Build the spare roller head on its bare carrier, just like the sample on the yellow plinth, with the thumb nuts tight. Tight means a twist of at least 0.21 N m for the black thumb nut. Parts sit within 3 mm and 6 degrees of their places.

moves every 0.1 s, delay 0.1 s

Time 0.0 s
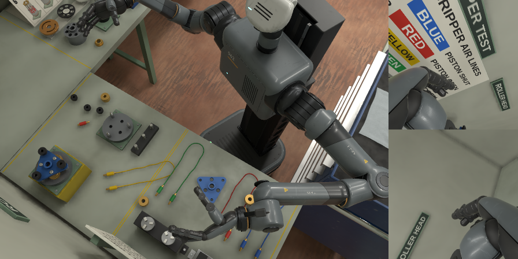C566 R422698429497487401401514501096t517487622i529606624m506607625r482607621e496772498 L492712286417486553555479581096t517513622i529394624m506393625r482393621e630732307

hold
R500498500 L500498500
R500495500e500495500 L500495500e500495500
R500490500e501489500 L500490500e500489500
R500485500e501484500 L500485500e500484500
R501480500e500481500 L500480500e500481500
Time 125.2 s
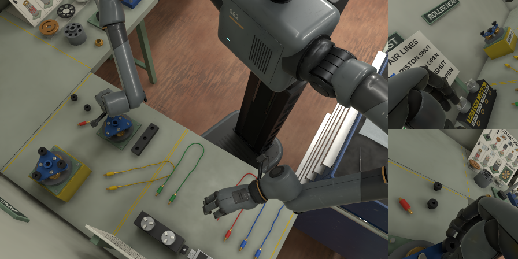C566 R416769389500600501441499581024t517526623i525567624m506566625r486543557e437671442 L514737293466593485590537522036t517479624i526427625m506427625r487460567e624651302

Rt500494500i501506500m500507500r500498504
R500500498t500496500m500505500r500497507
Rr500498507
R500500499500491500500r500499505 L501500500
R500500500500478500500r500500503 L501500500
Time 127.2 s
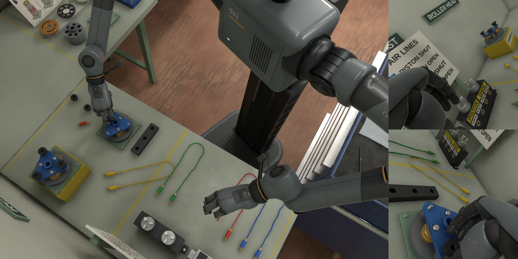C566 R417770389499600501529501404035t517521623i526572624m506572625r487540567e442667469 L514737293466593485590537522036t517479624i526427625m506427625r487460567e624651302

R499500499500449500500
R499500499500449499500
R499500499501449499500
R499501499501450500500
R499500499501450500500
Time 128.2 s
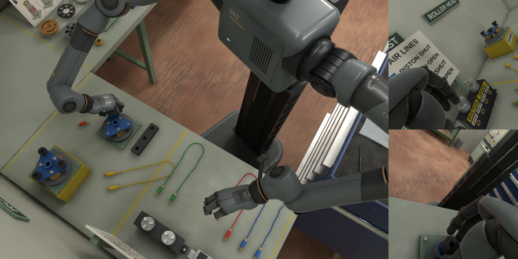C566 R417770389500600500588500548028t517525624i526570624m506568625r487540567e439676431 L514737293466593485590537522036t517479624i526427625m506427625r487460567e624651302

Rt501509497i500498499m500498498r500500499
Rt502522492i500493497m500492496r500500497
Rt504534485i499486495m500485493
R501499501i499485495r500500497
Rt504534486i499483495m500484494r500500497
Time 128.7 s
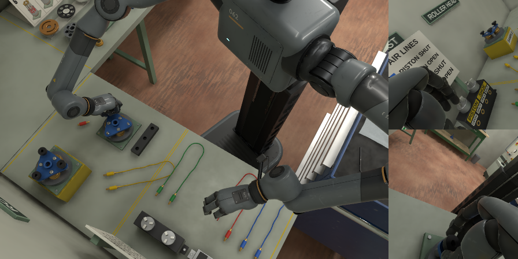C566 R416770389500600501581499559018t517530622i525566624m506564623r487540564e439675428 L514737293466593485590537522036t517479624i526427625m506427625r487460567e624651302

R502499501500509500500t504533486r500500497
R502499501500522500500r500500497
R502500500499535500500t505534485i499484494m500485493r500500497
R502500500499545500500e497499530
R503500499500550500500t505533485m500486493r500501498
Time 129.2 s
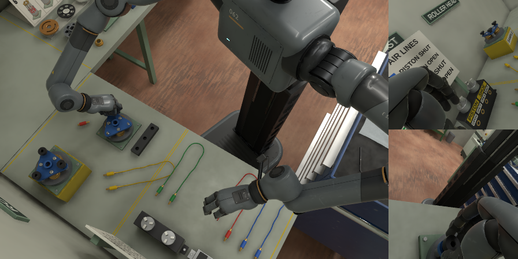C566 R416770389500600500597500525018t517529623i525565624m506563623r487540559e439676433 L514737293466593485590537522036t517479624i526427625m506427625r487460567e624651302

R503500499500551500500
R503499499499551500500
R503499499499551500500t505535485i499485495r500501499
R503499498499551499500
R502499498499551499500
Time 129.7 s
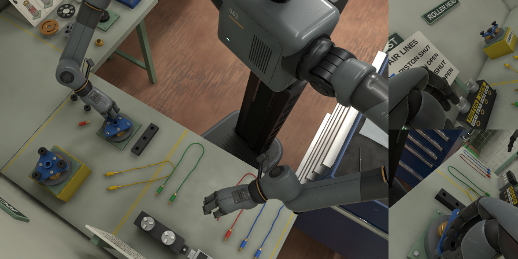C566 R416771389499600501577502436018t516529623i525564624m506562623r487542557e439673455 L514737293466593485590537522036t517479624i526427625m506427625r487460567e624651302

R502499498499552500500
R502499498499552500500e509484531
R502499498499545499500
R502499498499536500500t506534485i499486495r500501499
R502499497499523500500
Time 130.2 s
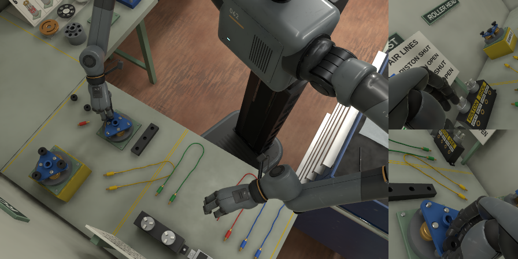C566 R417771389500600501499501400018t516529623i525564624m506563623r487542557e443666472 L514737293466593485590537522036t517479624i526427625m506427625r487460567e624651302

R502499497499510500500
hold
hold
R501499498500512499500
R501500498500525499500
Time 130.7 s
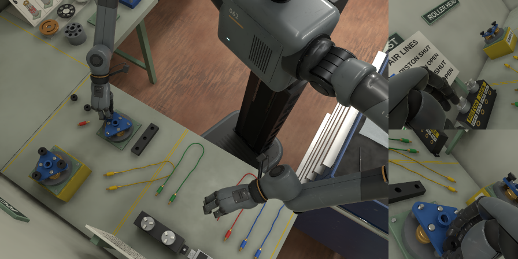C566 R417771389500600501478501402018t516529623i525564624m506563623r486543556e444663473 L514737293466593485590537522036t517479624i526427625m506427625r487460567e624651302

R502500497499536500500
R502499497499544500500
R501499497500547500500e494496484
R501500498500546500500
R501500498500540500500
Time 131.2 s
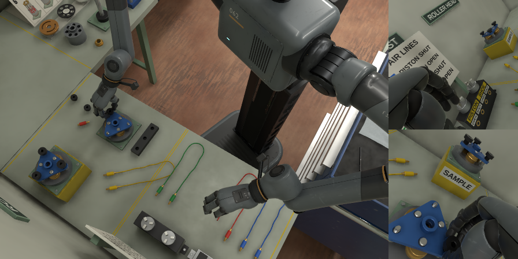C566 R417771389500600500416500445018t515529623i525564624m506564623r486543556e441660467 L514737293466593485590537522036t517479624i526427625m506427625r487460567e624651302

R501499498501531500500
R501500499501518500500t510534485m500483493
hold
R501499500500503500500
L500500500
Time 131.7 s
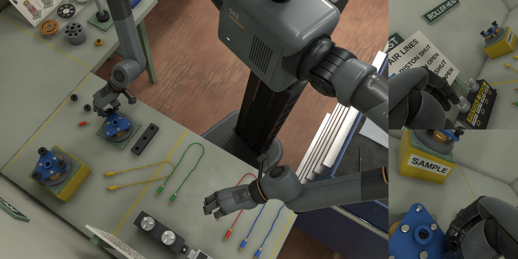C566 R417770389500600501404500471018t513530622i525564624m506565624r486543556e440662463 L514737293466593485590537522036t517479624i526427625m506427625r487460567e625651302

R501500500500501500500
L500500500
Rt512534485i499485495m500482492
hold
R500500500500502500500
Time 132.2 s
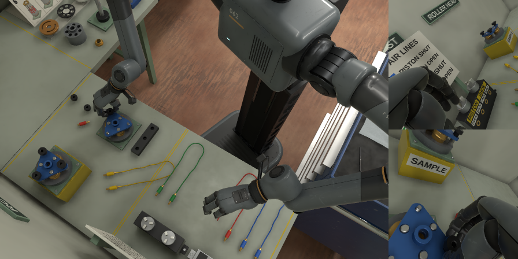C566 R417770389500600501404500472018t515530623i525564624m506565624r486543556e440662463 L514737293466593485590537522036t517479624i526427625m506427625r487460567e625652302

R500500500500508500500
R501500500500514500500
R501500499500516500500t510533486m500483492 L501500499
R501500499500516500500
R501500499500511500500
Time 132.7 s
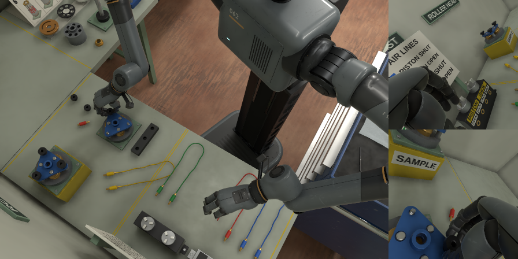C566 R417770389500600501401500490018t515530623i525565624m506564624r486543556e439663461 L514737293466593485590537522036t517479624i526427625m506427625r487460567e625651302

hold
hold
R501500500500508500500
R501500500500515500500
R501500499500518499500e497503486
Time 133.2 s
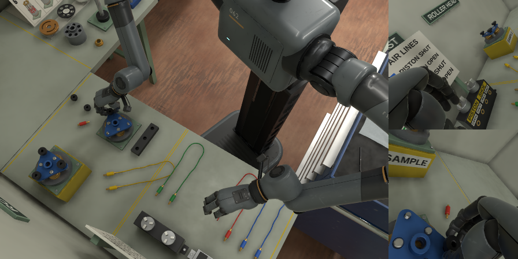C566 R417771389499600501400499506018t515530623i525566624m506563623r486543556e438665458 L514737293466593485590537522036t517479624i526427625m506427625r487460567e624651302

R500499497500516500500
R500499497500510500500t512531487m500486494
hold
hold
Rt512530487m500487493
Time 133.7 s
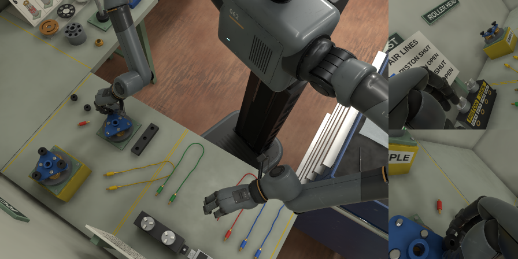C566 R417770390500600501402500520018t515530623i525566624m506562623r486543556e438666455 L514737293466593485590537522036t517479624i526427625m506427625r487460567e624651302

Rt509523492i499487496m500490495
R500498497500498500500t499508498i500496499m500496499
R499497496500496500500t495500500i500501500m500500501
R499497497500497500500t496499500i500502500m500501500
Rt497499499i500502500m500501499
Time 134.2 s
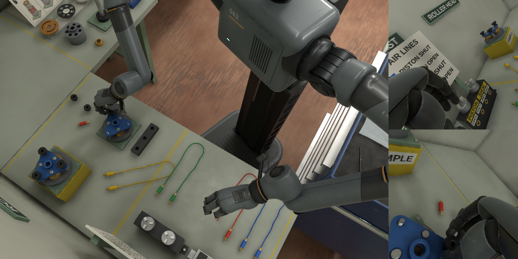C566 R417770389500600501401500516021t517528623i525567624m506565624r486543556e438665455 L514737293466593485590537522036t517479624i526427625m506427625r487460567e624651302

Rt498499499i500503500m500501499
Rt499494499i501506500m500504499r500499502
Rt501492500m500507500r500499505 L500500500
Rt501495501i500502500m500507501r500499505
R500494501t501498501m500503501r500499505
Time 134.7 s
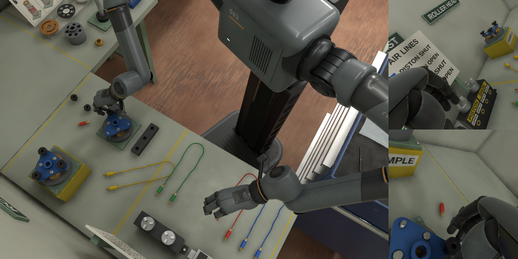C566 R416770388500600501401500516035t516521623i526573624m506572624r487542559e438665455 L514737293466593485590537522036t517479624i526427625m506427625r487460567e624651302

R500483501r500499505
R496477503500495500500t501498500i500502500m500501500r500499505
R488480507500484500500
R480487512500476500500e508481528
R475493514499474500500 L499500501
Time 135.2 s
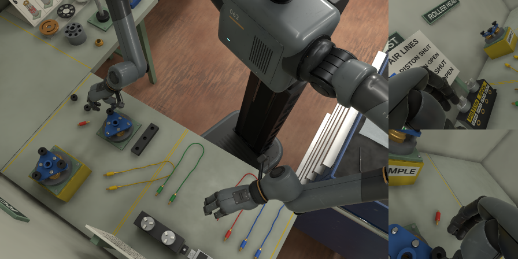C566 R412761391500600501400500495040t517518623i526575624m506575624r487540566e440658464 L514737293466593485590537522036t517479624i526427625m506427625r487460567e625651302

R473497515499474500500
R473499516500473500500 L500500500
R473500515500473500500
R474504514500473500500 L501500500
R475508514500473500500
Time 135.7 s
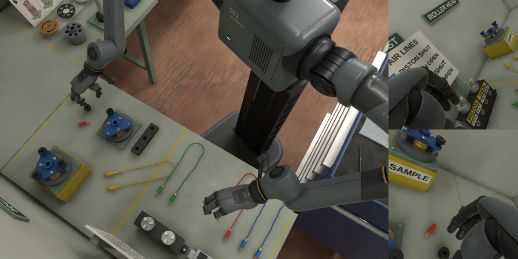C566 R399760398500600501412500452040t517518623i526575624m506575624r487540567e445654474 L514737293466593485590537522036t517479624i526427625m506427625r487460567e625652302

R477513513499474500500
R480519511499474500500
R486525509500474500500
R492527506500479500500
R496525503500489500500
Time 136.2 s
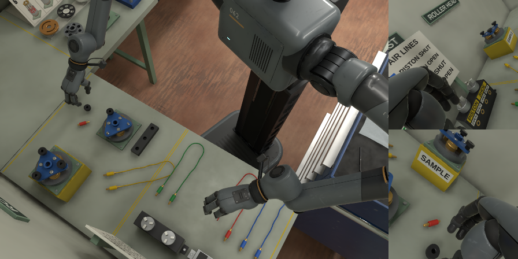C566 R388771404500600501448501415040t517518623i526575624m506575624r487540567e444664474 L514737293466593485590537522036t517479624i526427625m506427625r487460567e625652302

R499518501
R501508500
R501502500
hold
hold
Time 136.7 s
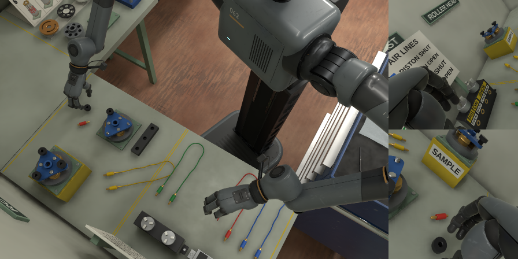C566 R388776405500600501450501413040t517518623i526575624m506575624r487540567e444669473 L514737293466593485590537522036t517479624i526427625m506427625r487460567e625652302

R500505496
R500511493
R500514493
R500514495t500503500i500498500m500498500
R500514497t500505500i500496500m500495500
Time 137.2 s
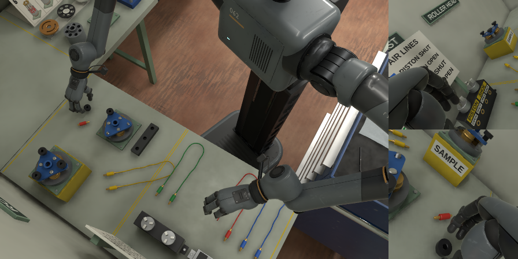C566 R388781402500600501450501413039t517519623i526574624m506574624r487540567e443674471 L514737293466593485590537522036t517479624i526427625m506427625r487460567e625652302

R501513500i500496500
R500507500t500504500i500496500m500495500
Rt500504500i500496500m500495500
Ri500496500m500495500
R501500499t500504500i500496500m500495500
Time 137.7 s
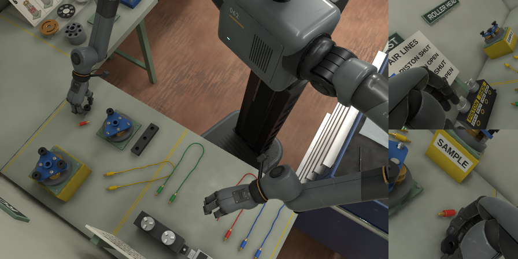C566 R388785402500600501450501413025t517525623i525568624m506566624r487540567e444677470 L514737293466593485590537522036t517479624i526427625m506427625r487460567e625652302

Rt500504500i500496500m500495500
Rt500499500i500496500m500499500
Rt501506499i500498500m500498499r500500499
Rt501514496i500495498m500495497r500500497
Rt502521494i499492497m500492496
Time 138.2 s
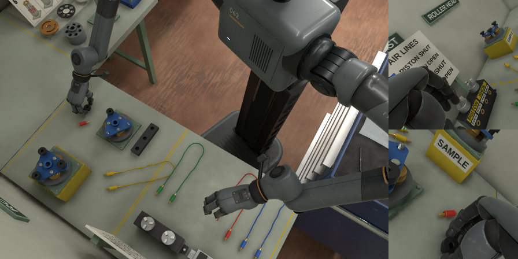C566 R388785402500600501450501413022t517526624i525565625m506564624r487540566e444677470 L514737293466593485590537522036t517479624i526427625m506427625r487460567e625652302

Rt502519494r500500497
R500498500t502518495i499490497m500492497r500500497
R500490500r500500497
R500480500r500500497
R502470499500496500500
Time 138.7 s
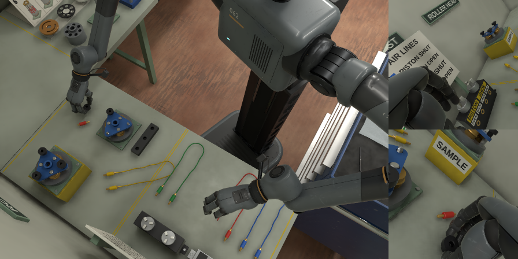C566 R388781402500600501450501413019t517529623i525566624m506563624r487541560e444673471 L514737293466593485590537522036t517479624i526427625m506427625r487460567e625652302

R507463496500492500500r500501497
R517461491500490500500
R528465486500488499500
R537475483500487499500r500501499
R542485480500487499500
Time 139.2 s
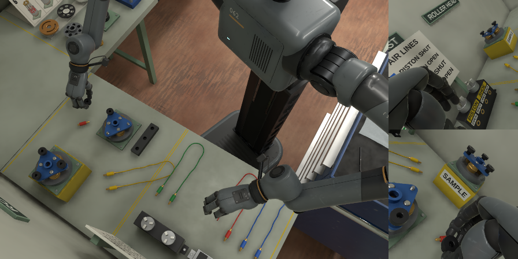C566 R397764397499600500465500406019t517529623i525566624m506563624r487542557e443659473 L514737293466593485590537522036t517479624i526427625m506427625r487460567e625652302

R545493478500487499500
R545497477500487500500
R545500477500487500500
R545501477500487499500
R541501480500489499500
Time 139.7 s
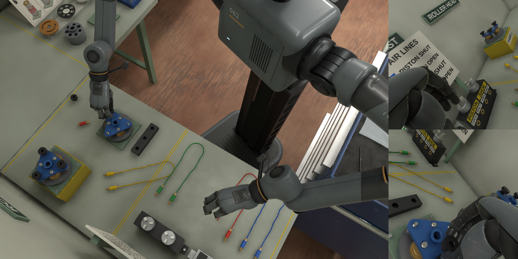C566 R421761384499600500489500401019t517529623i525566624m506563624r487542557e443654471 L514737293466593485590537522036t517479624i526427625m506427625r487460567e625652302

R534502483500491500500
R522507489500495500500
R510510495
R502507499
hold
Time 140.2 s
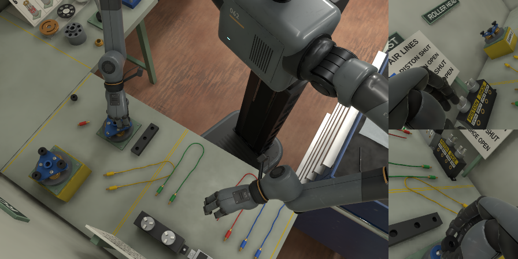C566 R434764378500600500500500400019t517529623i525566624m506563624r487542557e441656465 L514737293466593485590537522036t517479624i526427625m506427625r487460567e625652302

R501500500
hold
hold
hold
R499502501
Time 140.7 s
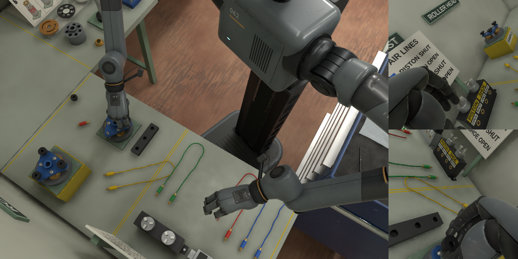C566 R434764378500600500500500400019t517529623i525566624m506563624r487542557e441656465 L514737293466593485590537522036t517479624i526427625m506427625r487460567e625652302

R498504501
R498505501
R499505501
R499504500
R500504500
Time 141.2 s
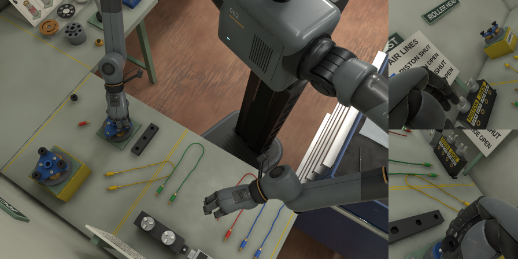C566 R433767378500600500500500400019t517529623i525566624m506563624r487542557e441659465 L514737293466593485590537522036t517479624i526427625m506427625r487460567e625652302

R500504500
R500503500
R500502500
R500503500
hold
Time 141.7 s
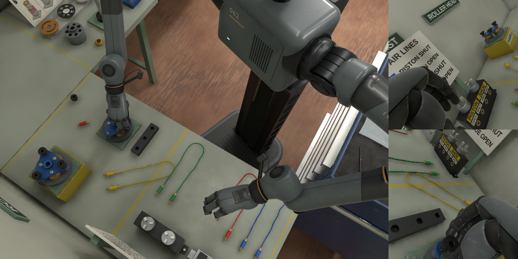C566 R433769378500600500500500400019t517529623i525566624m506563624r487542557e441660465 L514737293466593485590537522036t517479624i526427625m506427625r487460567e625652302

hold
hold
R500500500500512500500
R500500501500526500500e502498504
R500500501500538500500
R500500500500546500500
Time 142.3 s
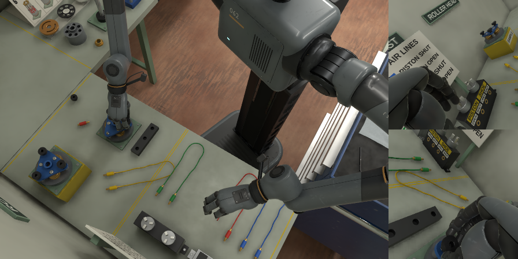C566 R433769378500600500474500403019t516528623i525565624m506562624r487542557e441660466 L514737293466593485590537522036t517479624i526427625m506427625r487460567e624651302

R500500500500550500500t504518495i499489497m500493498r500501499e496508489
R501500501500551500500
R501500500500550500500e494516475
R501501500501550500500
R501501500501550500500e496521467
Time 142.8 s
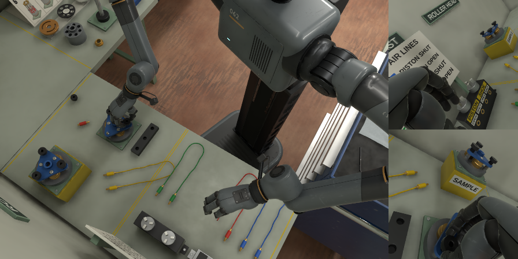C566 R434769378500600499411500455019t517528623i525565624m506562624r486543556e439665459 L514737293466593485590537522036t517479624i526427625m506427625r487460567e624651302

R501501500501550500500
R501501499501550500500e500520466
R501501499501549500500t502514496i499492498m500495498
R501501500501542500500t500505499i500497499m500498499 L499500500
R501501500501532499500t500499500i500501500m500501500e503512483
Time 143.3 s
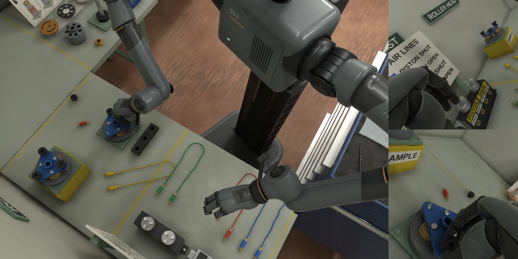C566 R434769378500600500411500545019t517528623i525565624m506562624r486543556e438676443 L514737293466593485590537522036t517479624i526427625m506427625r487460567e624651302

R501501499500518499500t500499500i500501500m500501500
R501500500500506500500t500499500i500502500m500502500
R501500500t500498500i500502500m500502500
Rt500494500i501505500m500507500r500499502
Rt500495500i500505500m500508500r500498506
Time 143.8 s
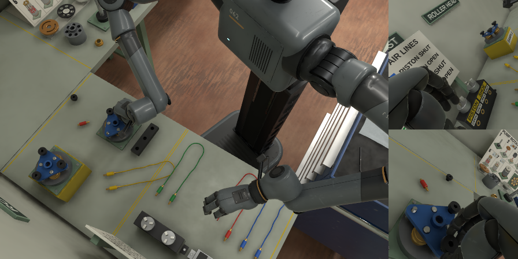C566 R434769378500600500429500570024t517526623i525568625m506564624r486543556e439680438 L514737293466593485590537522036t517479624i526427625m506427625r487460567e624651302

Rr500497506
Ri500501500r500498506
R499501499r500499505
hold
R500500500
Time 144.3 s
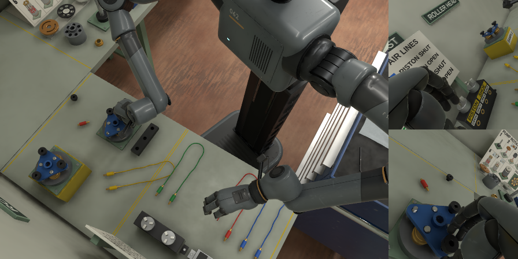C566 R434769378500600500429500570035t517521623i526573625m506572624r487540564e439680438 L514737293466593485590537522036t517479624i526427625m506427625r487460567e624651302

hold
Rr500500501
R500499500500493500500
R499499500500480500500
R498499500500467500500e496484516
R499499500500456500500
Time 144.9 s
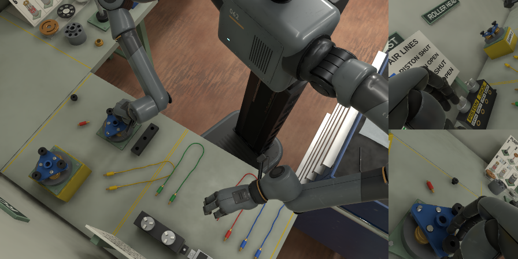C566 R434769378500600501420500559036t517521623i526573625m506572624r487540567e439678440 L514738293466593485590537522036t517479624i526427625m506427625r487460567e624651302

R499498500500450500500
R500499501500448500500e500479533
R500499500499447500500
R500500500499447500500e504478534
R500500501499447500500
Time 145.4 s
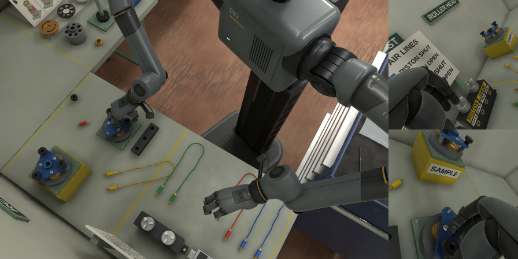C566 R434768377500600501404500472036t517521623i526573625m506572624r487540567e438668455 L514737293466593485590537522036t517479624i526427625m506427625r487460567e625652302

R500499501499447500500
R500499501500448500500e505486516
R499500501500448499500
R499500500500447499500
R499499500500448499500
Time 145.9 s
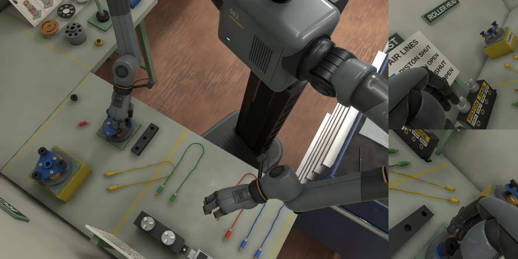C566 R434769378499600501480501402036t517521623i526573625m506572624r487540567e440660465 L514737293466593485590537522036t517479624i526427625m506427625r487460567e624651302

R499499500500448499500
R499500500500447499500
R499500500500447499500
R500499499500448499500
R500499498501448500500
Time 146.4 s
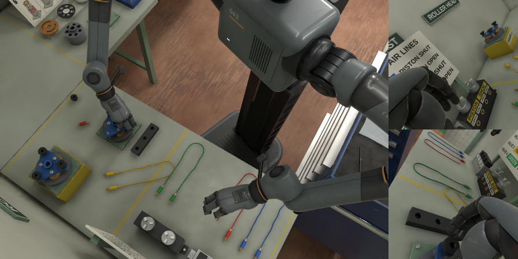C566 R434769378499600500572500430036t517521623i526573625m506572624r487540567e437663451 L514737293466593485590537522036t517479624i526427625m506427625r487460567e624651302

R500499499501448500500
R500499499501448500500
R500499499501448500500
R500499499501448500500
R500499498501447500500
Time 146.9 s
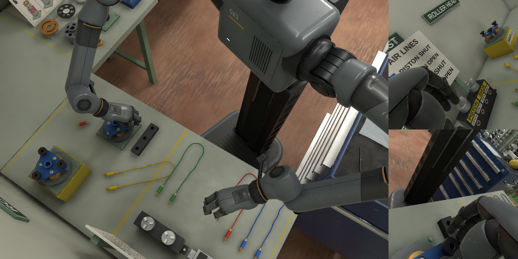C566 R434769378500600500599500511036t517521623i526573625m506572624r487540567e438667432 L514737293466593485590537522036t517479624i526427625m506427625r487460567e624651302

R501500499501447500500
R501499499501448501500e510488468
R500499499500453501500
R500499499500460500500
R501500499501473500500
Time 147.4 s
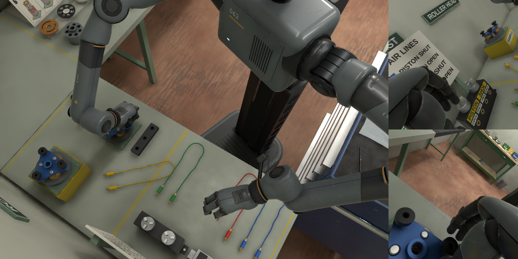C566 R434768378500600500541500591036t517521623i526573625m506572624r487540567e442662414 L514738293466593485590537522036t517479624i526427625m506427625r487460567e625652302

R500500499501488501500
hold
R500500500
hold
hold
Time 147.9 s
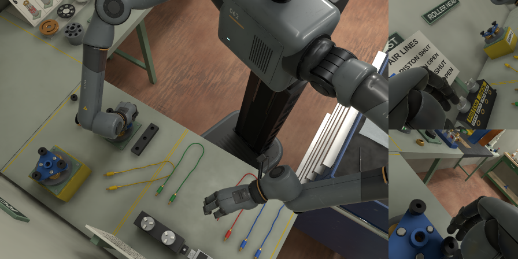C566 R434768378499600501525499597036t517521623i526573625m506572624r487540567e443661412 L514737293466593485590537522036t517479624i526427625m506427625r487460567e625652302

hold
R501500501
hold
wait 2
R498500499500502500500t500505500i500495500m500495500
R497501499500504500500t500511500i499489500m500489500
